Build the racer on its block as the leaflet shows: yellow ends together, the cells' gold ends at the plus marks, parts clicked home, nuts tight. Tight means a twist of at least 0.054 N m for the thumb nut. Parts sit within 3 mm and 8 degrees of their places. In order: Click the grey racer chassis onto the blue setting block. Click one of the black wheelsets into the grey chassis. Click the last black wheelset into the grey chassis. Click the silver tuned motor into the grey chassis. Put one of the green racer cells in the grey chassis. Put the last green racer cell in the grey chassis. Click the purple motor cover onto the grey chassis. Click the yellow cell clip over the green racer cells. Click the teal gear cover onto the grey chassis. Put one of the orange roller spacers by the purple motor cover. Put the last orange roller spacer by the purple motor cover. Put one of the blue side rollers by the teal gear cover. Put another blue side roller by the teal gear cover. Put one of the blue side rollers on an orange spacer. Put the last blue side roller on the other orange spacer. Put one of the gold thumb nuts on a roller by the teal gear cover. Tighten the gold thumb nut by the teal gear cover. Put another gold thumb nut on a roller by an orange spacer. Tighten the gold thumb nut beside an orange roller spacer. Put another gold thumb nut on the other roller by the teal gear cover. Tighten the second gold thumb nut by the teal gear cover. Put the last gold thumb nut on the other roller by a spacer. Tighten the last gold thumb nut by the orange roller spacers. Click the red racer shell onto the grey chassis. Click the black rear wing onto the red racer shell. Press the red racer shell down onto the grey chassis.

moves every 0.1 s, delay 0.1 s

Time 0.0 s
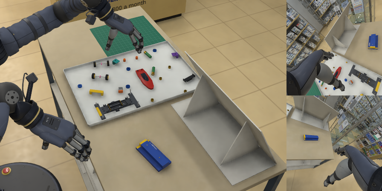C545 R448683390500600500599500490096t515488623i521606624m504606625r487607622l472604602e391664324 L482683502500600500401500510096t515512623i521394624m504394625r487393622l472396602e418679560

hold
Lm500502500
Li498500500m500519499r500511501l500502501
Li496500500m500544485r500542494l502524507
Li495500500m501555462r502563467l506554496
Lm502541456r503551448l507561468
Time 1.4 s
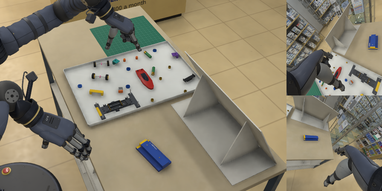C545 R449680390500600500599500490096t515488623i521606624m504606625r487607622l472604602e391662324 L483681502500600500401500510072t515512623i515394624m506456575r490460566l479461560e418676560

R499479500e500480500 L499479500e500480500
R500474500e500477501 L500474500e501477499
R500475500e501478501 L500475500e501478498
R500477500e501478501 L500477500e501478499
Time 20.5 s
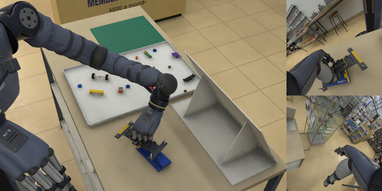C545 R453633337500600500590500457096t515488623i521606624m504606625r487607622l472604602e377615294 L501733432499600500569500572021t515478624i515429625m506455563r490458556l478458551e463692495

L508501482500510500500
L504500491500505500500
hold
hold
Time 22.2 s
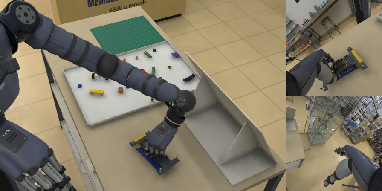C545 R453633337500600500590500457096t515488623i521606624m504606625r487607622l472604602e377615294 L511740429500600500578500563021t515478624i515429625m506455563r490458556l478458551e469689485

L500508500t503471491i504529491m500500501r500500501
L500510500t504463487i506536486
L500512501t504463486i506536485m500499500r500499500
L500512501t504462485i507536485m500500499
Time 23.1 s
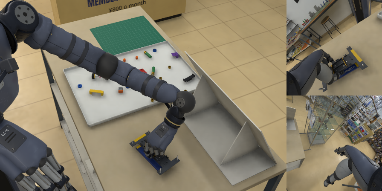C545 R452633337500600500590500457096t515488623i521606624m504606625r487607622l472604602e377615294 L511741429501600499578500563020t515477624i514429624m506455563r490457556l478458551e469689484

hold
Lt504463485i507535485
Lt503466486i506533486
hold
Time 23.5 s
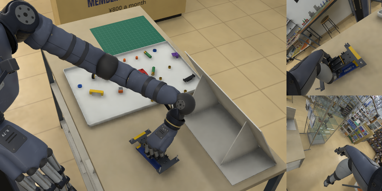C545 R453633337500600500590500457096t515488623i521606624m504606625r487607622l472604602e377615294 L511743429501600499578500563013t516472623i515434624m506455563r490457556l478458551e468690484

L500508501
L500510501t504465485
L500511501
L500512501
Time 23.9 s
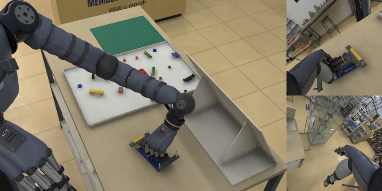C545 R452633337500600500590500457096t515488623i521606624m504606625r487607622l472604602e377615294 L511743429501600499578500563013t516472623i516434624m506455563r490457556l478458551e468689484

L500513501
L500513501
hold
hold
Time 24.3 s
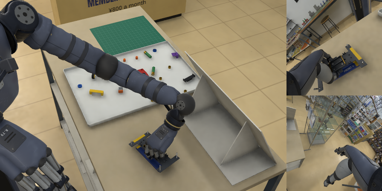C545 R452633337500600500590500457096t515488623i521606624m504606625r487607622l472604602e377615294 L512744429501600499578500563012t516472623i516434624m506455563r490457556l478458551e468690483

L499505501
L499501501
L500501501
L500501502
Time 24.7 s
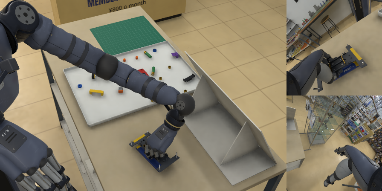C545 R453633337500600500590500457096t515488623i521606624m504606625r487607622l472604602e377615294 L512744429501600500578500563013t516472623i516434624m506455563r490457556l478458551e468690484

hold
L499501501
hold
L499501500
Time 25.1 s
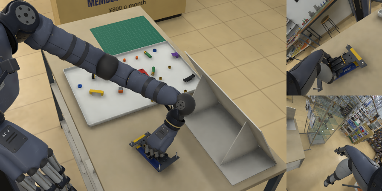C545 R453633337500600500590500457096t515488623i521606624m504606625r487607622l472604602e377615294 L511744429501600500578500563013t516472623i516434624m506455563r490457556l478458551e468690484

L500501500
hold
hold
L500500501
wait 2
L499501501
L499503501
L500504501
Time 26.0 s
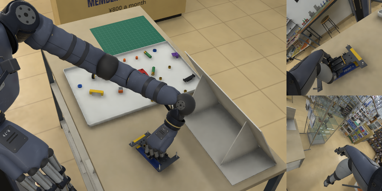C545 R453633337500600500590500457096t515488623i521606624m504606625r487607622l472604602e377615294 L511744429500600500578500563013t516472623i516434624m506455563r490457556l478458551e468690484

L500505501
hold
hold
hold
L499507501
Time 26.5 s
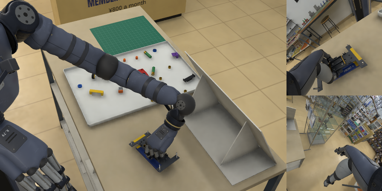C545 R453633337500600500590500457096t515488623i521606624m504606625r487607622l472604602e377615294 L512744429501600499578500563012t516472623i516434624m506455563r490457556l478458551e468690484

L499508501
L499510501
L500511501
hold
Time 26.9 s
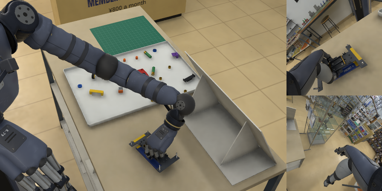C545 R452633337500600500590500457096t515488623i521606624m504606625r487607622l472604602e377615294 L512744429501600499578500563012t516472623i516434624m506455563r490457556l478458551e468690483

hold
hold
L499502501t501482494i502518494
L499493501t500501500i500501500
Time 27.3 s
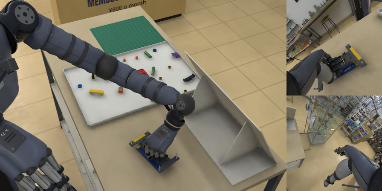C545 R452633337500600500591500457096t515488623i521606624m504606625r487607622l472604602e377615294 L512744429501600499578500563012t516472623i516434624m506455563r490457556l478458551e468690483

L500484501t500501500i500499500
L500475500t501501500i501499500
L499474500
L499480500
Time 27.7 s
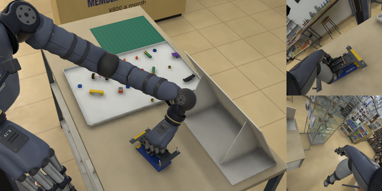C545 R453633337500600500590500457096t515488623i521606624m504606625r487607622l472604602e377615294 L511736429501600500578500563015t516474623i516432625m506455563r490457556l478458551e469688486

L500489500t499502501i499498501m500501511r500503510l500503508
Lt500495500i500505499r500503509
Lt501487498i502513497m500500505r500501504l500501504
L500499500t501482496i502517495m500500497r500500497l501499498
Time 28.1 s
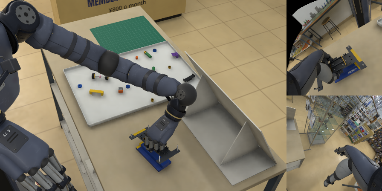C545 R453633337500600500590500457096t515488623i521606624m504606625r487607622l472604602e377615294 L511733429500600500578500563012t516473624i516434624m506457572r490460564l478461558e469688486

L500500500t500491498i501508498m500500497r500500497
L500506500t500494499i500504500m500500497r500500497l501499498
L500512499t500496499i500501500m500500497r500500497l500499498
L500514499t500497499i500500501
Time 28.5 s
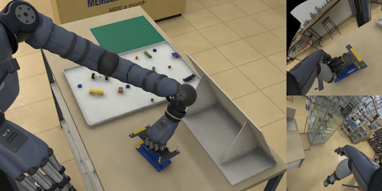C545 R453633337500600500590500457096t515488623i521606624m504606625r487607622l472604602e377615294 L511734429500600500578500563012t515473624i516435625m506456568r490459560l479460554e469688486

L500513500t500498500r499499499
L500512500t500499500i499500500m500500501r499499501l500500501
L500511500t500499500i500501500
L500507500t500499500m500500501r501500500l501500500
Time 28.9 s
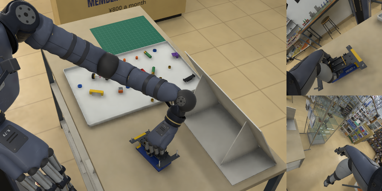C545 R453633337500600500590500457096t515488623i521606624m504606625r487607622l472604602e377615294 L512741429500600500578500563014t515474624i515432625m506456567r490459560l478459554e469689484

L500504500t500500499i501500500m500500499r501501499l500500499
L500503500t500501500i500499500
L500503501t500499500i500501500
Lt500501500i500499500
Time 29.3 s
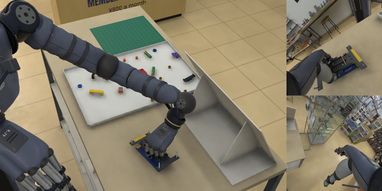C545 R453633337500600500590500457096t515488623i521606624m504606625r487607622l472604602e377615294 L512742429500600500578500563016t515475624i515431626m506456566r491460559l478459553e469689484

L500501500t500504500i500497500
Lt500510500i500491500m500500504r500500502l501501502
Lt500508500m500500506l501502503
Lm500500506r499499504l500501502
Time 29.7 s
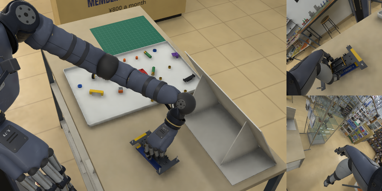C545 R453633337500600500590500457096t515488623i521606624m504606625r487607622l472604602e377615294 L512743429500600500578500563027t515482624i515423626m506457570r491460560l479460555e468689484

Li500499499m500500504r499500504l500500502
Li500501500r500500504l500500502
Lr500500502
Lm500500501r500500502l500500502
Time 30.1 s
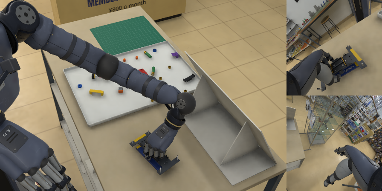C545 R453633337500600500590500457096t515488623i521606624m504606625r487607622l472604602e377615294 L512742429500600500578500563029t515484624i515423626m506457574r490460565l478461558e468689484

hold
Ll500500502
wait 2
L500491500
L499483501t500496501i500505500
L496484505
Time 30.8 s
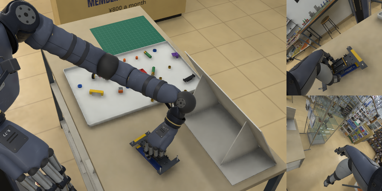C545 R453633337500600500590500457096t515488623i521606624m504606625r487607622l472604602e377615294 L512739429501600500578500563028t515483624i515424626m506457574r490460566l478461560e469689485

L493491508t500495500i500506499
L494496507t500495500i500504500
Lt500496499i500504499l501500500
Lt500493499i500508499m500500498r500500498l501500498
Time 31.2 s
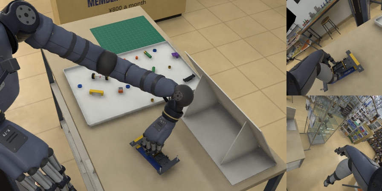C545 R453633337500600500590500457096t515488623i521606624m504606625r487607622l472604602e377615294 L509736432501600500578500563019t515477624i516430625m506457574r490460566l478461560e467689489

Lt500494500i500505500m499500500r500501500l501500500
Lt500490501i500509501m500500501r500500501
Lt500491501i500508501r500500501l500500501
Lt500497499i500504499m500499500
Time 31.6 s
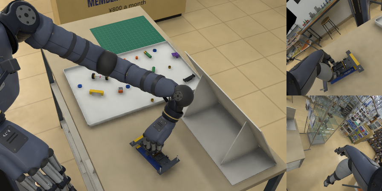C545 R453633337500600500590500457096t515488623i521606624m504606625r487607622l472604602e377615294 L510736431500600500578500563004t515467625i516439626m506457574r490460566l479461559e468689488

Lt501490497i502510497m500500497r500500498l500500498
Lt500497499i501504499m500500499r500500499l500501500
Lt500493499i501507499m500500499r500500499l500500499
Lt500491497i501509497m500500497r500500497l500500498
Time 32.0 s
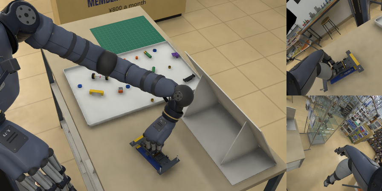C545 R453633337500600500590500457096t515488623i521606624m504606625r487607622l472604602e377615294 L510736431500600500578500563000t516461623i517447624m506456573r490460565l479461559e468689488

Lt501489496i502510496l501499497
Lt500503501i499495501m500500502r500500502l500500502
Lm500500502r500500502l500500502
L500504500i499495502m500500504r500500502
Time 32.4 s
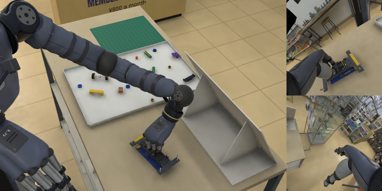C545 R453633337500600500590500457096t515488623i521606624m504606625r487607622l472604602e377615294 L510736431500600500578500563000t515461623i517445625m506456573r490460565l479461559e468689488

L500508500r500500501l500500501
L500509500
L500508500
L500508500
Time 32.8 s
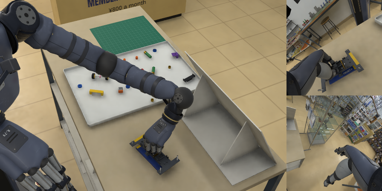C545 R453633337500600500590500457096t515488623i521606624m504606625r487607622l472604602e377615294 L509739431500600500578500563000t516462624i517444626m506456575r490460566l478461560e467690488

L500511501t499501501i499499500
L501514501t499501501
L501517502
L501517501
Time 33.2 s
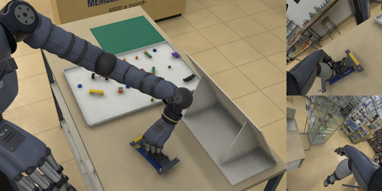C545 R452633337500600500591500457096t515488623i521606624m504606625r487607622l472604602e377615294 L509739431501600499578500563000t515462624i516444625m506456575r490460566l478461560e467690487

Li499498500
hold
Lt499503501i499497501
L501515501
L501507501
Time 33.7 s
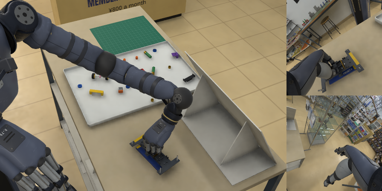C545 R452633337500600500591500457096t515488623i521606624m504606625r487607622l472604602e377615294 L509739431501600499578499563000t515462624i516444625m506456575r490460566l478461560e467690487

L501496502501499501500
L498480506500496501500t499504500
L494466512499492500500t500508500i499494501
L484473526500484500500t500512500i499489500
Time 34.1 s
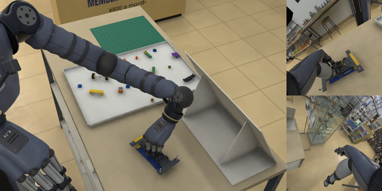C545 R454634336500600500590501457096t515488623i521606624m504606625r487607622l472604602e377615294 L510736432500600500576500565000t514464625i516442626m506456575r490460566l478461560e467690490

L477488540500475500500t500518500i499482500
L475497547500471500500t501522500i500477499
L475498548499470501500t501525499i500474499
L474498546499470501500t500521499i500480499
